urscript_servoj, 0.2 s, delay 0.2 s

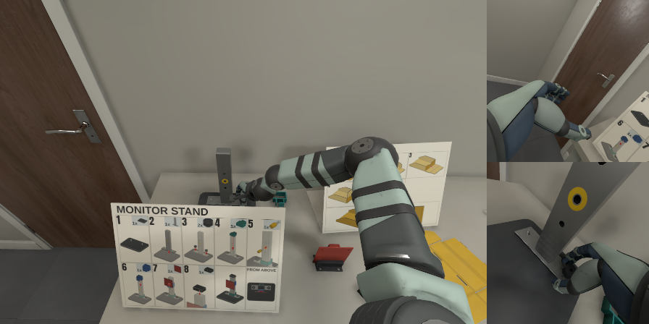R joints 101 46 44 95 23 24 -22, 578 -263 43, 9 25 -96, 94 -34 0, 35, tips 14 17 104, 20 62 106, 6 66 106, -8 34 55. L joints 104 129 -3 135 -48 -16 -64, 284 296 138, 75 -65 -11, -66 -75 -5, 71, tips 13 3 104, 18 -81 105, 4 -82 105, -10 -82 103. Torso joints 736. Base. Head -28 42. Camera 128 -36 696, 65 -35 -67, -47 -88 0
servoj([1.7622, 0.7941, 0.7652, 1.6498, 0.4073, 0.4182, -0.3924]) # right
rq_move(145) # right
set_thumb([0.014, 0.017, 0.104]) # right
set_index([0.020, 0.062, 0.106]) # right
set_middle([0.006, 0.066, 0.106]) # right
set_ring([-0.008, 0.034, 0.055]) # right
servoj([1.8175, 2.2508, -0.0464, 2.3534, -0.8346, -0.2772, -1.1161]) # left
rq_move(29) # left
set_thumb([0.013, 0.003, 0.104]) # left
set_index([0.018, -0.081, 0.105]) # left
set_middle([0.004, -0.082, 0.105]) # left
set_ring([-0.010, -0.082, 0.103]) # left
set_torso([0.736])
set_base([0.000, 0.000, 0.0000])
set_head([-0.4874, 0.7373])

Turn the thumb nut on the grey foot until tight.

servoj([1.7433, 0.7568, 0.7537, 1.5025, 0.3812, 0.3082, -0.4178]) # right
rq_move(154) # right
set_thumb([0.013, 0.017, 0.104]) # right
set_index([0.020, 0.061, 0.105]) # right
set_middle([0.005, 0.061, 0.105]) # right
set_ring([-0.008, 0.034, 0.054]) # right
servoj([1.8191, 2.2498, -0.0448, 2.3510, -0.8340, -0.2753, -1.1122]) # left
set_thumb([0.013, 0.002, 0.104]) # left
set_index([0.018, -0.081, 0.106]) # left
set_middle([0.003, -0.082, 0.105]) # left
set_base([0.000, 0.000, -0.0007])
